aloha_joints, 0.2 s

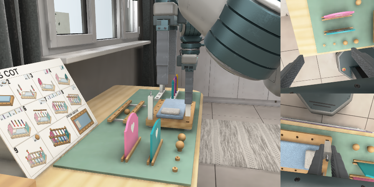R joints 107 3 -102 118 -79 73 111, 400 81 126, 0 0 -100, 0 100 0, 17. L joints 88 64 -57 126 109 -115 66, 438 354 264, 0 0 -100, 0 -100 0, 128. Torso joints 580. Base. Camera 343 985 374, 25 -94 -24, -97 -25 0
[1.534, 1.116, -0.992, 2.194, 1.896, -2.015, 1.147, 1.00, 1.865, 0.060, -1.775, 2.056, -1.386, 1.276, 1.933, 0.14, 0.580, 0.000, 0.000, 0.000]

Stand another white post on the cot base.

[1.534, 1.116, -0.992, 2.194, 1.895, -2.015, 1.147, 1.00, 1.857, 0.061, -1.785, 2.059, -1.399, 1.271, 1.936, 0.00, 0.580, 0.000, 0.000, 0.000]
